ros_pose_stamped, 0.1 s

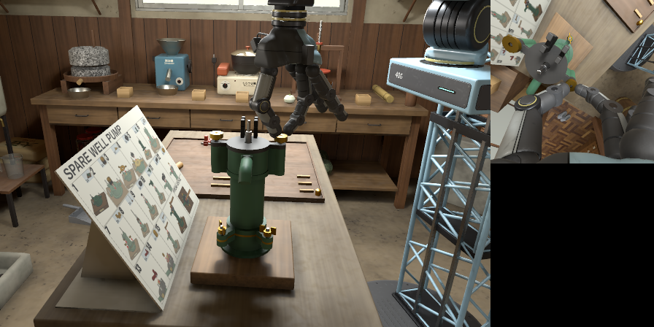R 626 280 1175, 0 -1 -100, -94 -33 0, 8, tips 0 -17 175, 30 125 156, 0 15 178, -30 123 159. Base. Camera 859 985 1392, -21 -90 -37, -98 21 2
pose: {position: {x: 0.6264, y: 0.2800, z: 1.1746}, orientation: {x: 0.816, y: -0.578, z: 0.002, w: 0.003}}
gripper: {position: 0.0079}
thumb: {thumb_x: 0.0000, thumb_y: -0.0167, thumb_z: 0.1753}
index: {index_x: 0.0303, index_y: 0.1251, index_z: 0.1564}
middle: {middle_x: 0.0000, middle_y: 0.0145, middle_z: 0.1778}
ring: {ring_x: -0.0303, ring_y: 0.1228, ring_z: 0.1587}
base: {forward: 0.0000, left: 0.0000, turn_left: 0.000}

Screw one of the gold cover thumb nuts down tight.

pose: {position: {x: 0.6260, y: 0.2816, z: 1.1745}, orientation: {x: 0.817, y: -0.577, z: 0.001, w: 0.001}}
gripper: {position: 0.0086}
thumb: {thumb_x: 0.0000, thumb_y: -0.0165, thumb_z: 0.1753}
index: {index_x: 0.0303, index_y: 0.1260, index_z: 0.1563}
middle: {middle_x: 0.0000, middle_y: 0.0148, middle_z: 0.1779}
ring: {ring_x: -0.0303, ring_y: 0.1248, ring_z: 0.1568}
